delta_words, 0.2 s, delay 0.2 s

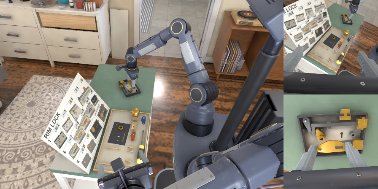R -48 885 1038, -3 100 8, -46 -8 89, 58. L -44 557 296, -22 50 84, 94 -11 32, 110. Base. Camera 948, 2 69 72, 100 -3 0

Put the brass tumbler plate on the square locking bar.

R right 6 down 21 away 35 cw 3 tipleft 1 close 10 L right 0 tipaway 0 B500500500
